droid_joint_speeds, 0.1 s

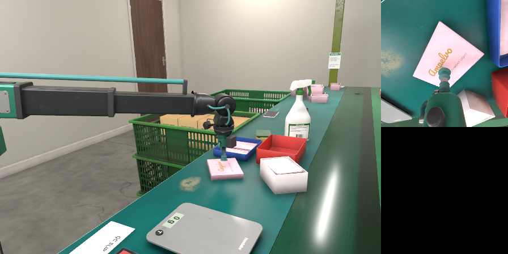R joints -41 84 222 222 0 -85 51, 742 605 41, 0 0 -100, 17 98 0, 40. Torso joints 575. Camera 1119 -194 407, -52 81 -27, 85 52 -4

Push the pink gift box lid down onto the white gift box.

[0.00, -0.07, 0.003, 0.003, 0.00, 0.07, 0.00, 0.00, 0.000]
